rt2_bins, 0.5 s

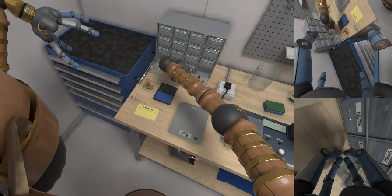R 897 140 913, 64 -27 -72, 19 -85 49, 15, tips 0 -17 179, 17 0 178, 0 17 179, -14 2 178. L 537 561 1256, 50 -46 -73, -87 -30 -40, 195, tips 0 110 179, 110 0 179, 0 -110 179, -110 0 179. Camera 103 37 1668, 54 26 -80, 43 -90 0

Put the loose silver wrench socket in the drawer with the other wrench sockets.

0 107 137 128 128 128 128 236 128 129 129 128 128 128 128 128 128 126 127 128 128 128 128 128 128 128 0 128 128 128 128 128 128 128 128 128 128 128 128
